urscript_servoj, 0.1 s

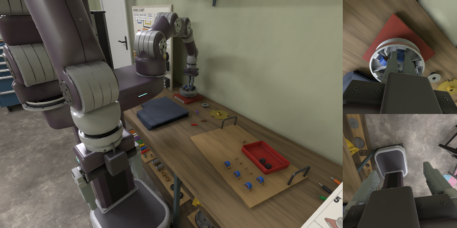R joints -3 15 26 114 0 25 3, 375 -170 236, 0 0 -100, 0 -100 0, 94. L joints 111 66 19 50 0 46 -1, -124 679 94, 0 0 -100, 94 34 0, 14. Torso joints 796. Base. Camera 627 -252 555, -61 60 -51, 70 72 1
servoj([-0.0541, 0.2545, 0.4613, 1.9891, 0.0015, 0.4377, 0.0526]) # right
rq_move(0) # right
servoj([1.9311, 1.1511, 0.3267, 0.8733, 0.0022, 0.7944, -0.0151]) # left
rq_move(218) # left
set_torso([0.796])
set_base([0.000, 0.000, 0.0000])

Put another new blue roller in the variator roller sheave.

servoj([1.9300, 1.1590, 0.3288, 0.8701, 0.0020, 0.7853, -0.0141]) # left
rq_move(255) # left
